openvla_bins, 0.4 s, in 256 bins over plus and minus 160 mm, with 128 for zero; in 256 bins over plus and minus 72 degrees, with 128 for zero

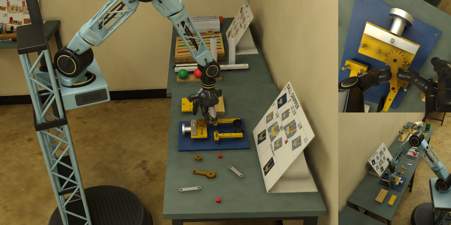R 183 37 1931, 4 85 52, -30 -49 82, 9, tips 0 -18 157, 30 94 176, 0 14 159, -30 95 176. Camera 1113, -7 -85 -52

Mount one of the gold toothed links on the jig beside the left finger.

129 139 134 128 128 128 0 128 128 128 128 128 128 128 127 127 128 128 128
